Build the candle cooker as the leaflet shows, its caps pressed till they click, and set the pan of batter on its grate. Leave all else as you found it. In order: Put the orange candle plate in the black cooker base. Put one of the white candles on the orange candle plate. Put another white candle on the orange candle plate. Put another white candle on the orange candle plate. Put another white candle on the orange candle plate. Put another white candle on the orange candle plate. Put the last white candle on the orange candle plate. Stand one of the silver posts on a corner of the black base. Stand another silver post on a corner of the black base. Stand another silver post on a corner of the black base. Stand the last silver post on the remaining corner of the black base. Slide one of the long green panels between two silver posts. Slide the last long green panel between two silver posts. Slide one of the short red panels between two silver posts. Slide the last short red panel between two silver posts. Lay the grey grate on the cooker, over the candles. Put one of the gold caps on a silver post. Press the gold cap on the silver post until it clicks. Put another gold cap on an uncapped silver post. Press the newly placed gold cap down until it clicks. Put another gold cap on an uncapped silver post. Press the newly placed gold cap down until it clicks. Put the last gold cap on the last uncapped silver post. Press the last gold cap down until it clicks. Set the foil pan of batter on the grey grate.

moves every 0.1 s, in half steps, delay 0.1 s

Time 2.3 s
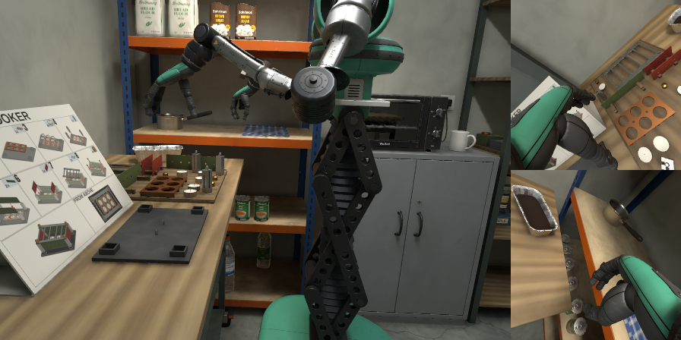C514 R486537622500600501426500567027t515526624i524568626m506568625r490540566l478539560e582521610 L448520488500600501599501486096t515512623i521394624m504394625r487393622l472396602e540503437

R497526494500520500500t501508498i499495498m500495498r500500498l500501498 L555494417
R496516497500512500500t500502500i500499500m500499500r500500499l500501500 L546494429
R498506498i500501500 L536496444
R500502500r500500501 L523498465
hold
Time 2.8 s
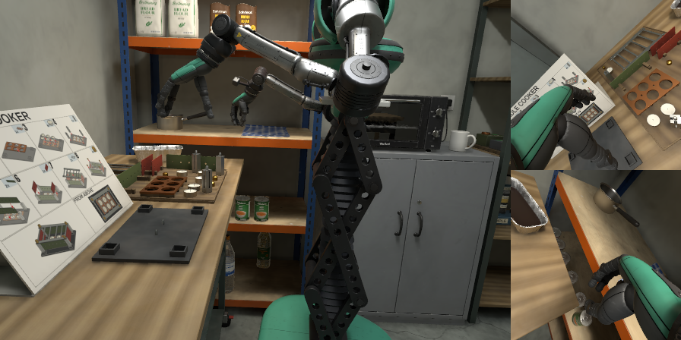C514 R485541621500600501435500576022t515528624i524566625m506566625r490540565l478540560e581522607 L461519469500600501599500485096t515512623i521394624m504394625r487393622l472396602e557498429

Rt500499500
hold
hold
L500498498 B501503503
B504510512
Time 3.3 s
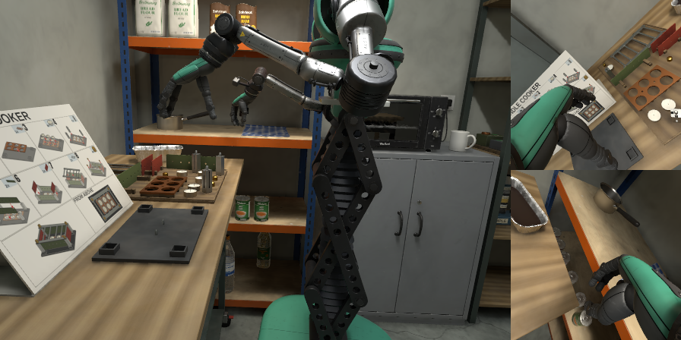C514 R485542621500600501435500576024t515527624i524566625m506566625r490540566l478540560e581522607 L461519469500600500599500485096t515512623i521394624m504394625r487393622l472396602e557498428

B508520524
L495504493500500500500 B512531536
L493506489 B516540546
B519548555
B520554562
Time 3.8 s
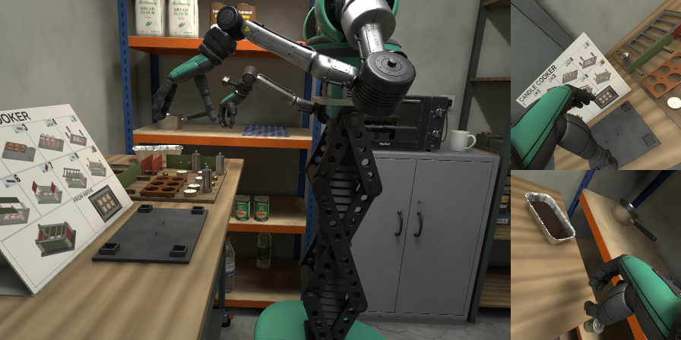C514 R468542596500600500426500567024t515527624i524566625m506566625r490540566l478540560e562522591 L463519442500600499600500498096t515512623i521394624m504394625r487393622l472396602e564498411

B521559568
B522562572
B522563574
B522563573
B522561570
